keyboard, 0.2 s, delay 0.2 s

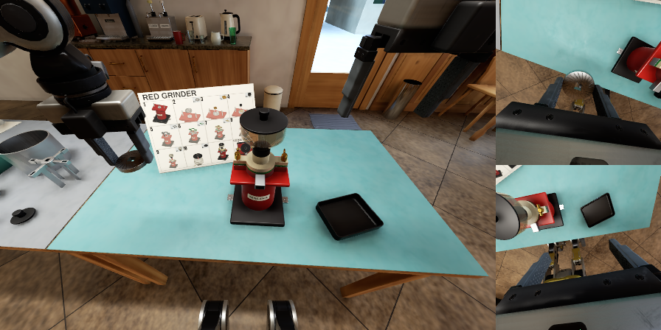R 206 116 233, 0 100 0, 100 0 0, 110. L -233 223 239, 0 100 0, 100 0 10, 57. Base. Head 0 46. Camera 506, 0 72 70, 100 0 0

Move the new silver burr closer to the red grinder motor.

R> a1 L> x10 B 12 0 -2.0
